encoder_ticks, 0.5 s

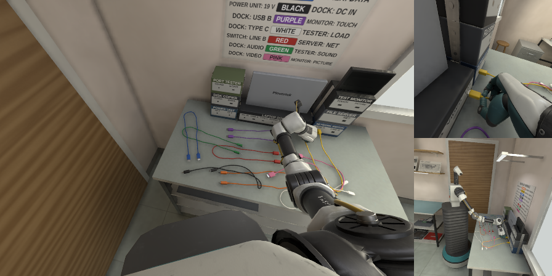R joints 26 27 50 -22 -68 121, 473 -618 823, 36 -22 -91, -44 -90 4, 0, tips 18 42 105, 19 55 107, 7 44 67, -10 40 60, -21 40 54. Torso joints 396. Base. Head -13 52. Camera 70 -22 1490, 58 -13 -80, -22 -98 0
2338,2354,2619,1796,1269,3426,0,18,42,105,19,55,107,7,44,67,-10,40,60,-21,40,54,396,0,0,2048,1903,2644

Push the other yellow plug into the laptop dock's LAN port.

2357,2350,2596,1788,1277,3424,1,19,51,99,20,46,101,7,45,63,-10,41,57,-21,41,52,396,0,0,2048,1903,2644
